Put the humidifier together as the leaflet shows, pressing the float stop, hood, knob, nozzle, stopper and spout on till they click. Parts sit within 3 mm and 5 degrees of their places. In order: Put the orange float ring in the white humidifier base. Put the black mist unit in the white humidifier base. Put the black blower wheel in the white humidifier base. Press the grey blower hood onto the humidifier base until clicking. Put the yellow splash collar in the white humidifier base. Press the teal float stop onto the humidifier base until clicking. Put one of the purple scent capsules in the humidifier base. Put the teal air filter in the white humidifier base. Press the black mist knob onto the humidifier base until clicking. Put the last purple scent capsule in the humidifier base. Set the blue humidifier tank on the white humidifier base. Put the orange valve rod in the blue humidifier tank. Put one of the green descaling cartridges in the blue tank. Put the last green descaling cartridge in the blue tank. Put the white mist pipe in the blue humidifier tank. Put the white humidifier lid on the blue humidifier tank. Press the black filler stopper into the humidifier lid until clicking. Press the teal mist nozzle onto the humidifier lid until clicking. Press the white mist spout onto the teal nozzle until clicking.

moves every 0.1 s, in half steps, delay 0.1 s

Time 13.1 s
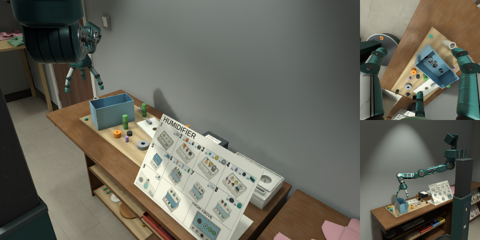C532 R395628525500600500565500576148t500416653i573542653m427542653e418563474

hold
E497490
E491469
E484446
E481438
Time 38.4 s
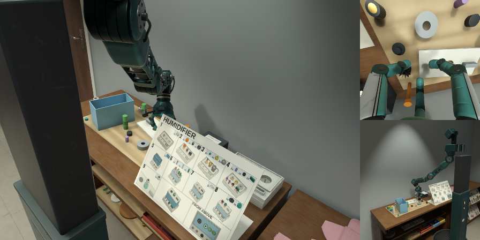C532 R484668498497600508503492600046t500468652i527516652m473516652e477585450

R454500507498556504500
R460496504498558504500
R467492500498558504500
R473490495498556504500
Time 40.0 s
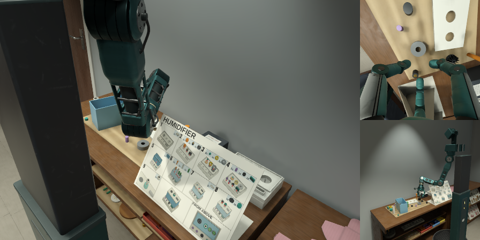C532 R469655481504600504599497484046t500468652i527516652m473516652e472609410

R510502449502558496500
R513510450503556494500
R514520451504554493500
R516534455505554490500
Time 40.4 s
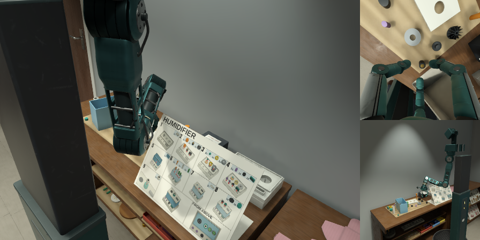C532 R472656470509600503583494444046t500468652i527516652m473516652e469611393

R515556464506552486500
R514572474506544483500
R508568485503528486500
R502552493500512492500
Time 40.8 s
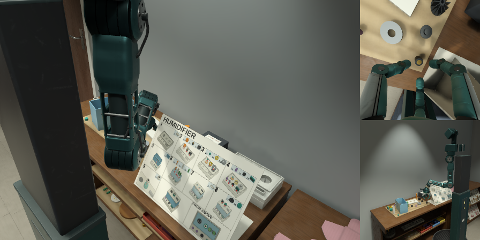C532 R475668463519598502558490419046t500468652i527516652m473516652e468611382

R500530497502504496500
R501514499
R500504500
hold
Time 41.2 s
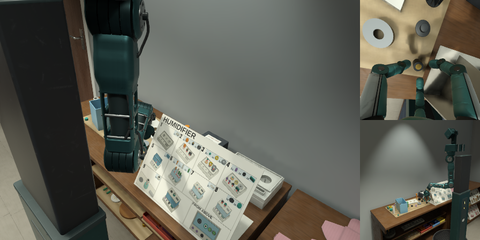C532 R475674463522598502554489417046t500468652i527516652m473516652e468611381

hold
hold
R499504499t500504500i496498500m504498500
R500506497
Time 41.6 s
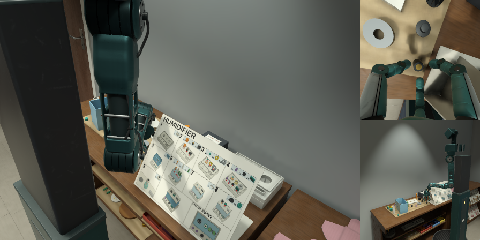C532 R475674463522598502555489417044t500469652i527515652m474515652e468611381

R500510497t500500501i499500500m501500500
R501516499t500504499i494497498m506497498
R500522500t500501500i499499500m501500500
R500522500t500504499i496498499m504498499
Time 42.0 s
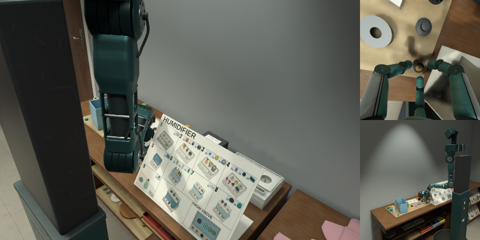C532 R475677462522598502555489417035t500473652i522513651m478513651e468611381

R500520500t500499500i502501501m498501501
R500514500t500499501
Rt500499501i502501501
R500502500
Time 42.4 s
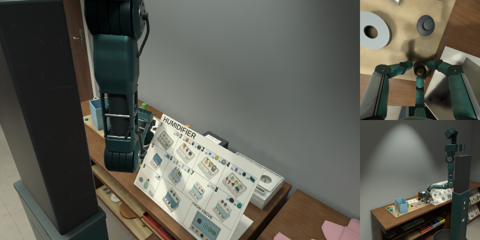C532 R475681462522598502555489417037t500473653i523513652m477513652e468611382

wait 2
Rt500503500i498499500m502499500
Rt500506500i496498500m504498500
Ri496498500
Rt500506500i496498500m504498500
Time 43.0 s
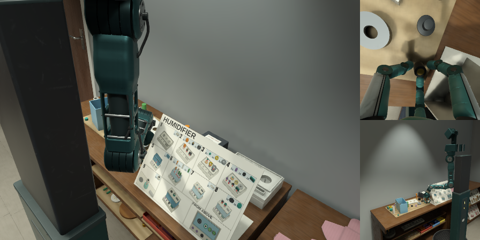C532 R475681462522598502555489417031t500477653i521512652m479512652e468611382

Rt500506500i496498500m504498500
Rt500506500i496498500m504498500
Rt500502499i498499499m501499499
Rt500507496i491495496m508495496
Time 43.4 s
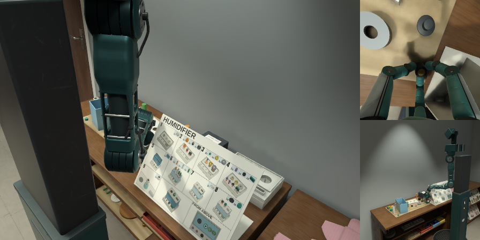C532 R475681462522598502555489417024t500482654i519511653m481511653e468611382

Rt500512493i484491491m515491491
Rt500515492i481489489m519489489
hold
Rm518490490
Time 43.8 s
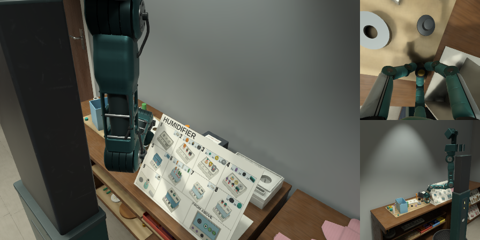C532 R475681462522598502555489417021t500483652i517510652m483510651e468611382

hold
hold
R500478500499500501500
R501456504497502503500
R504434516496508507500
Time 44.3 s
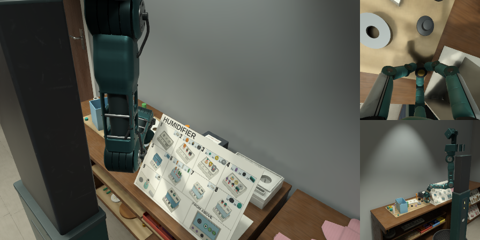C532 R475676463521598501555489417021t500483652i517510652m483510651e468611382

R510420529494518511500
R522414547495528513500
R536418559495536513500
R557432556497538514500
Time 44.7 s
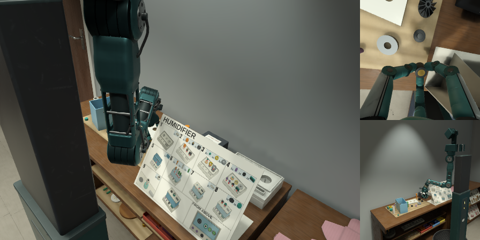C532 R479659471512599495539491408021t500483652i517510652m483510651e469611394

R578446542498538515500
R596458520498536515500
R603466499499532514500
R605476478500528508500
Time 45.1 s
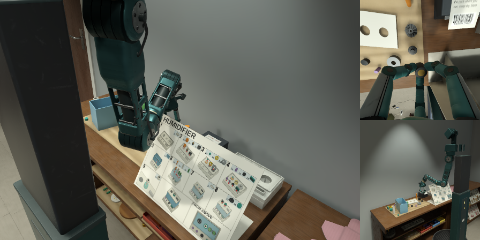C532 R498649476498600492514493401021t500483652i517510652m483510651e476609406

R602486465500524506500
R598496458501520501500
R598504455504516499500
R598508455504514499500
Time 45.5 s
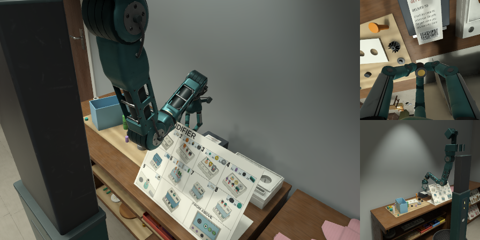C532 R520648468494600495499495400021t500483652i517510652m483510651e482609405

R596508454506510500500
R598508453507506499500
R598508455506504497500
R599510457506502497500
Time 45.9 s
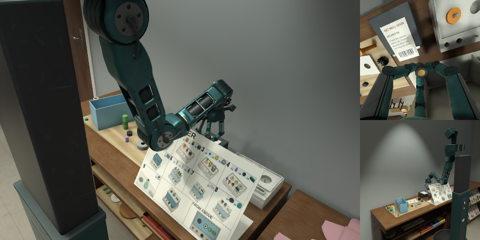C532 R541650458493600500493499400021t500483652i517510652m483510651e490607404

R598512458506498497500i482491490m518490490
R598514458i482491490
R598516458503498497500i482491490
R599520460502498496500i482491490
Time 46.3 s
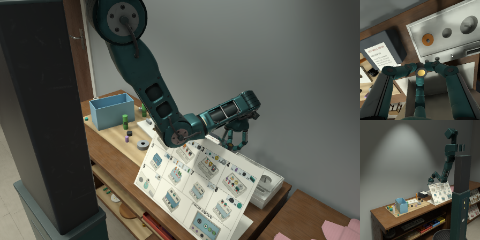C532 R562653449494600503494503400021t500483652i517510652m483510651e504602404

R596528462499498496500i482491490
R580542472496500493500i482491490
R559556484495502491500i482491490
R531556493496502493500i482491491
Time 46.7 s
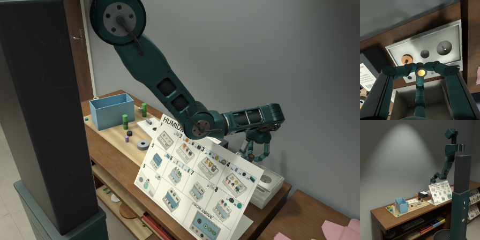C532 R579662443498600501495501400021t500483652i517510651m483510651e517594405

R511546498i482491491m519490490
R503528500i482491491
R500512500499500499500i482491490
Ri481491490m518490490
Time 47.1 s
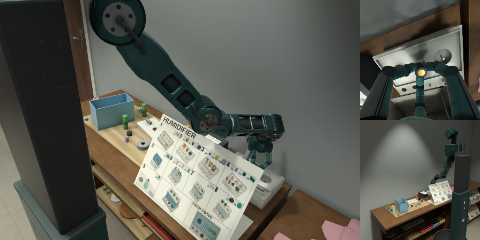C532 R581668442500600500494500400021t500483652i517510652m483510651e520592406

R499502501i481491490
Ri481491490
Rt500513494i481491490
Ri481491490
Ri481492490
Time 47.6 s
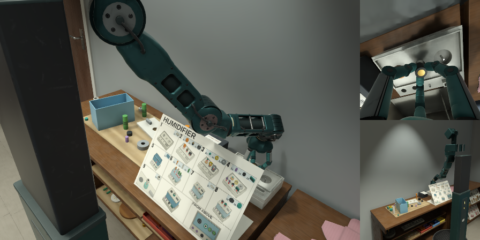C532 R581669443500600500494500400021t500483652i517510652m483510651e520592406

Ri481492490
R500502500i481492490e501492501
Ri481492490e507480502
Ri481492490e508468503
R500498500i481492490e510466502
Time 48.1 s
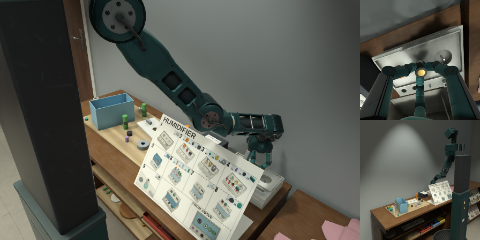C532 R581669443500600500494500400021t500483652i517510652m483510651e521588406

Ri481492490m519490490e507474502
Ri481492490m519490490
Ri481492490m519490490
Ri481492490m518490490
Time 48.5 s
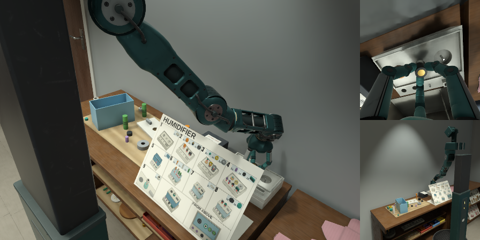C532 R581669443500600500494500400021t500483652i517510652m483510652e523585407

Ri481492490
Ri481492491m519490490
R500500500499500499500i481492491m519490490
R499502501495500491500i481492491m519490490
R496506501492500483500i481492490m519490490
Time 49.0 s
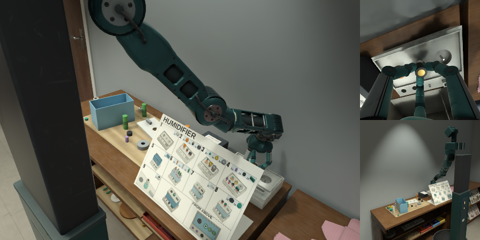C532 R581669443502600498494498400021t500483652i517510652m483510652e521586407

R494506503489500480500i481492490m519490490
R496504501491500481500i481492490m519490490
R499506501495500488500i481492490m519490490
R500510500i481492490m519490490
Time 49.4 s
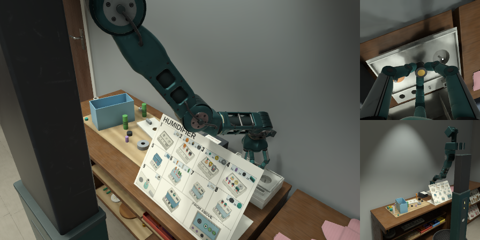C532 R581670443515599492494493400021t500483652i517510652m483510652e513592407

R501510501i481492490m519490490
R501508501i481492490
R500508500i481492490m519490489
R499508499i481492490m519490489
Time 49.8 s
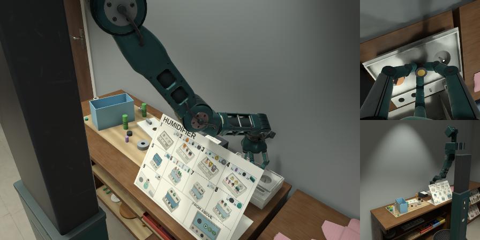C532 R581672443515599492494493400021t500483652i517510652m483510652e514591407

Ri481492490
Ri481492490m519490490
Ri481492490m519490490
Ri481492490m519490490
Rt500509496i486494494m513493494
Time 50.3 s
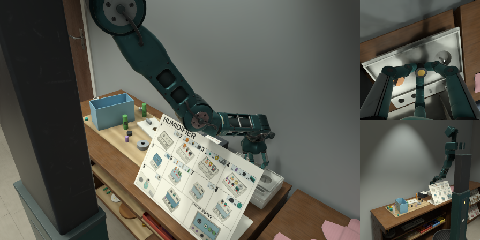C532 R581672443515599493494493400021t500483652i517510652m483510652e514591407

R500502500t500503499i496498499m504498499
Rt500499500i501500500m499500500
Rt500499500m499501500
R499502499t500498500i501501500m498501500
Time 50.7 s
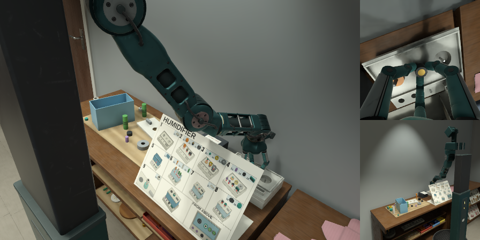C532 R581672443515599492494493400025t500482652i519511652m482511652e514591407

Rt500497500i501501499m498501500
R497500500t500492500i505503499m494503500
R499498499t500491500i505503500m493504501
R500492497t500491500i503502500m493504501
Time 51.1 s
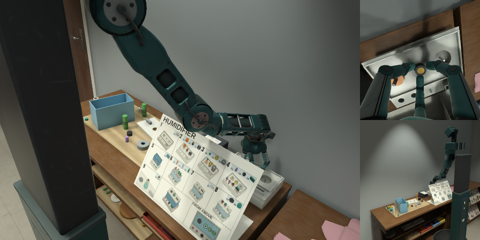C532 R581672443515599492494493400035t500475652i523513652m477513652e513591407

R500474497500498503500t500496500i501500501m494503501
R496452501501492504500t500501500m499500500
R486430505504476507500m503499500
R469422510505460512500
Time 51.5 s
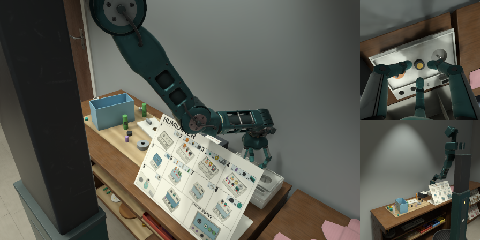C532 R579663443513599495502494400040t500472652i524514653m474515652e512593405

R450428522505450512500
R432440536504446510500
R421458547500442508500
R412474555497442506500
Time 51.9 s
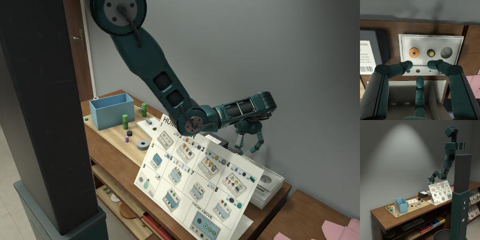C532 R564649451507600501545498411038t500473652i524514653m476514652e509594407

R407488559498442504500
R406496560498442504500
R406506560500442503500
R404514562500442503500
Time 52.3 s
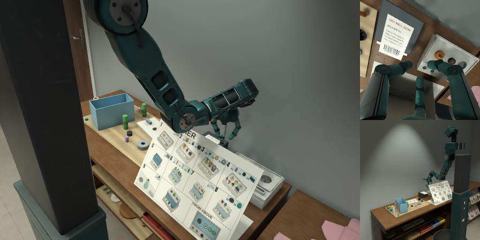C532 R543649464505600502578498438038t500473652i524514653m476514652e502596412

R407522562500442503500
R409524560500442503500
R410524559500444503500
R410524556501444501500
